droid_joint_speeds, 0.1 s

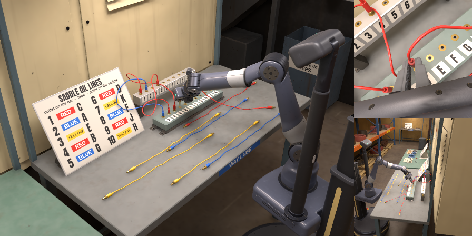R joints -30 31 76 -43 46 68, 623 204 963, 68 -17 -71, -24 -97 -1, 10. Torso joints 368. Base. Camera -729 1206 1937, 68 -49 -54, -59 -81 0

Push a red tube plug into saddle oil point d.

[0.01, 0.07, 0.08, -0.10, -0.12, 0.14, 1.00, -0.001, 0.000, 0.000, 0.00]
